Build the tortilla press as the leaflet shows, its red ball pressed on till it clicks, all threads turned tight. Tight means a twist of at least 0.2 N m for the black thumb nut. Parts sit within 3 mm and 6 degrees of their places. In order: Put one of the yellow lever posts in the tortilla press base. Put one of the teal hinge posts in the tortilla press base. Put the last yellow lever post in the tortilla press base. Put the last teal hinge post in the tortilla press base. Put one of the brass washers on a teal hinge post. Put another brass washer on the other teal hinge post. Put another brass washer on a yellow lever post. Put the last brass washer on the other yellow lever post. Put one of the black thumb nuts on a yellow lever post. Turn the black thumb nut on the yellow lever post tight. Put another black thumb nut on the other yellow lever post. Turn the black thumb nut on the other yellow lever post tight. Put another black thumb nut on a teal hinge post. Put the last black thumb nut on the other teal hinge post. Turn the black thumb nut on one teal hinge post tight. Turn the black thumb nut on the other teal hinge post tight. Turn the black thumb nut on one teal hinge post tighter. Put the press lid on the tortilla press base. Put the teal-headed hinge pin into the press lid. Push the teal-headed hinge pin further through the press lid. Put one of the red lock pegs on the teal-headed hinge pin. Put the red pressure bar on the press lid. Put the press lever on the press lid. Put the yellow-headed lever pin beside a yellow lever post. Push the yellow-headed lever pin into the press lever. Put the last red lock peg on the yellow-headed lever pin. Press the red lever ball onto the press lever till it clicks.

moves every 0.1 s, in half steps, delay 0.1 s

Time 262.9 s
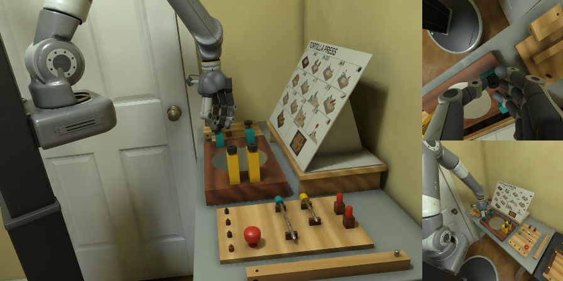C522 R497586504500600500565500576020t500479675i530513676m500522679r470513676e440437490

R502500502500616498500t500506498m500491497
R502500500500616498500e480512544
R502500500500614500500t500509497m500490497r500500501
R502500500500614500500t500511496i500499499r500499500
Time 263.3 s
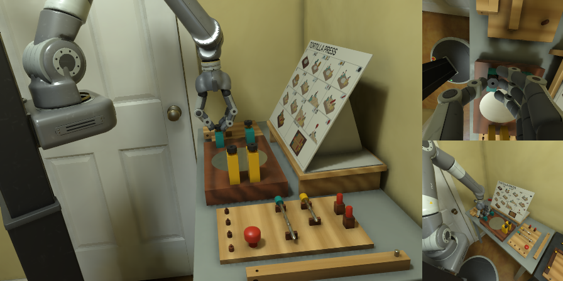C522 R497586504500600500600500498020t500478675i530516677m500521678r470515676e436439499

R500500500500614500500m500489497r500498500
R500500498498614500500t500512496i500498499r500497499
R502500498498614500500i500499500r500498499
R502500498500614500500t500511496e476528554
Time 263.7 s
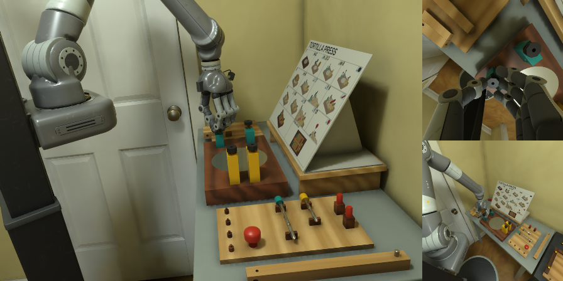C522 R497586504500600500553500415020t500478675i530514676m500521679r470513676e431444511

R500500496500614500500t500510496
R500500496500614500500t500509497i500501500r500501500
R500502496500614500500i500501501m500490497r500502501
R498500496498614500500t500508498
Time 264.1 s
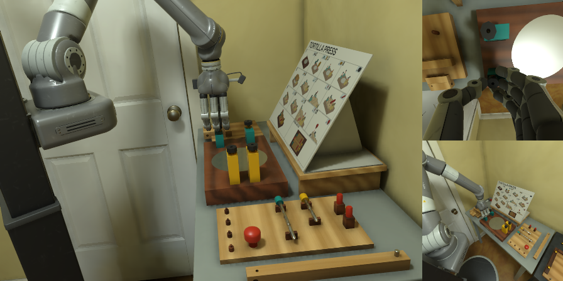C522 R497586504500600501469501405020t500478676i530515676m500521679r470513676e426451523

R498500496498614500500
R498502498500606500500m500491497
R498502498500564500500t500507497i500501500m500492497r500501500
R498502496500520500500t500506498i500502500m500493497r500502500
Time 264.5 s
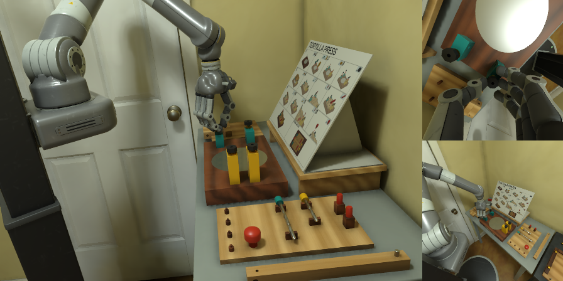C522 R497586504500600500414500449020t500477676i530515677m500521679r470514676e421461534

Rt500504499m500494498r500502501
Rt500505499m500493498
R498500498m500494498
Rt500502499i500499500m500498499r500499499
R498498498t500500499i500501500m500501500r500500499
Rt500498500i500502500m500502500r500502499
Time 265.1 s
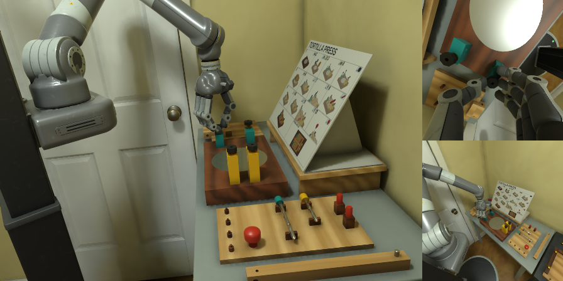C522 R497586504500600500414501450021t500477676i530517677m500521678r470516677e421461534

R498498498500494502500t500497500i500504500m500504500r500504500
R500498498500454502500t500496500i500505500m500505500r500505500
R500500498500412500500t500494499i500508501m500506500r500509501
R502498498500394500500t500494499i500507501m500504500r500508501
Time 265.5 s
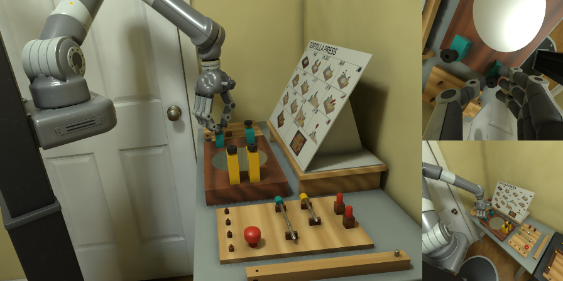C522 R496586504500600500429500430030t500472676i530521677m500525679r470520676e423456529

R502498500500392500500t500498500
R502500500500392500500i500503501r500503501
R500500500500390500500t500501500
R500498500500392500500r500501501
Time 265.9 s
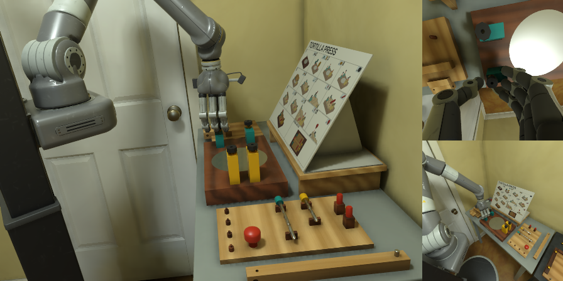C522 R497586503500600500493500400036t500469676i530527678m500528679r470527677e427449520

R500498500500392500500
R500500500500392500500r500501500e520478456
R500500500500392502500
R500500502500392502500
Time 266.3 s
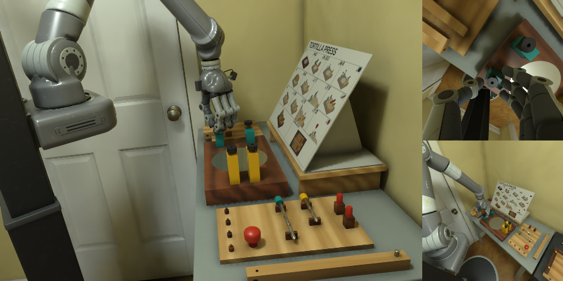C522 R497586504500600499577500436036t500470676i530528678m500529679r470528678e433441506

R502498502502392500500
R500500500502392500500
R498500500500392502500
R500500500500392500500
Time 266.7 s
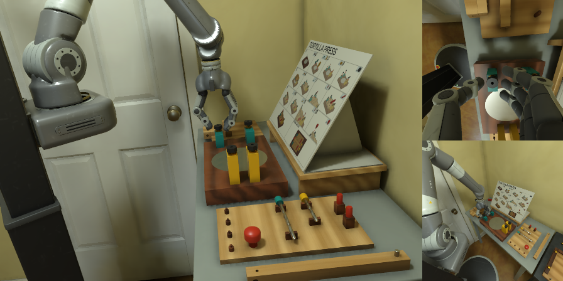C522 R497586504500600500600500504036t500470676i530528678m500529679r470528678e436439499

R500500500500392500500e514494471
R500500500500392500500
R500498502500392500500
R498500500500392502500
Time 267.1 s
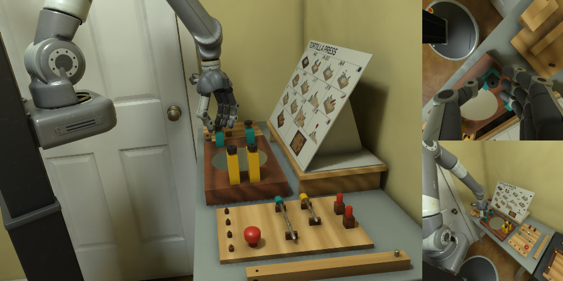C522 R497586504500600500555500583036t500470676i530528678m500529679r470528678e440437490

R498500498500392502500
R500500500500392500500
R500500500500392500500
R500500500500392500500
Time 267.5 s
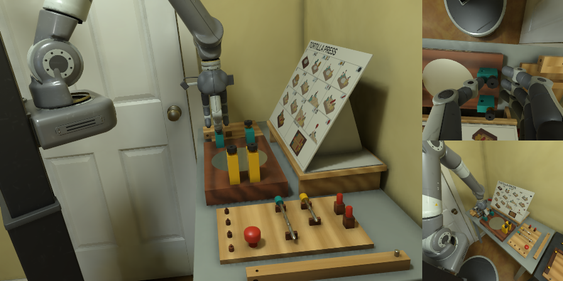C522 R497586504500600500485500599036t500470676i530528678m500529679r470528678e443436484

R500500500500392500500e510500475
R498500498500392502500
R498500498500392502500
R500500498502392500500
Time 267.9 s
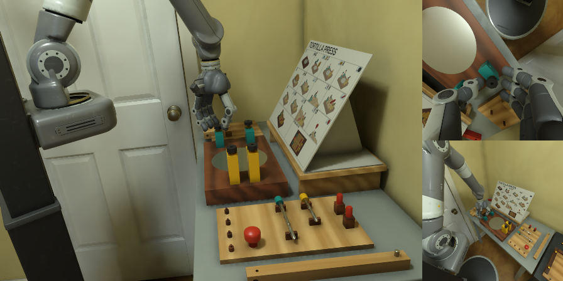C522 R496586504500600499417500555036t500470676i530528678m500529679r470528678e445436478

R500500500502400500500
R500498500500438500500
hold
R500500500500498500500
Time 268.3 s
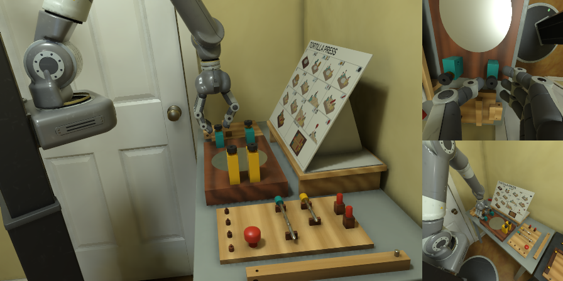C522 R496586504500600500401500490036t500470676i530528678m500529679r470528678e448437472

hold
hold
R500502500t500504500i500495500m500495500r500496500
Rt500505500i500494500m500494500r500495500
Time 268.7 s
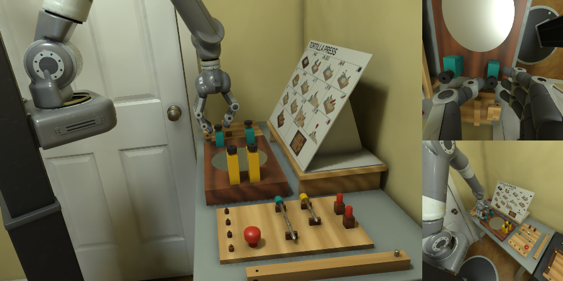C522 R496586504500600500401500489034t500470676i530527678m500528679r470528678e448437472

R500502500m500494500r500495500
R500502500500504500500t500505500i500495500m500494500r500495500
R500502500500518500500t500499500r500495500
R500500500500538500500t500503499i500498499m500498499r500499499
